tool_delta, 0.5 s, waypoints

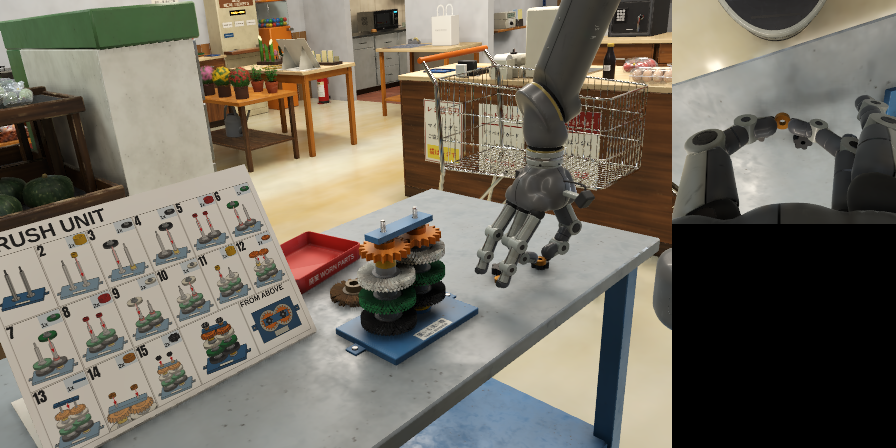R 323 461 963, -2 100 0, -92 -2 -39, 13, tips 0 -21 158, 30 100 174, 0 15 160, -30 100 173. Base. Camera 1306, -3 35 94, 100 9 0

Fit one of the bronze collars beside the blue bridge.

R465598361501500563487t500503498i500500500m500495498r500500500 B500500500
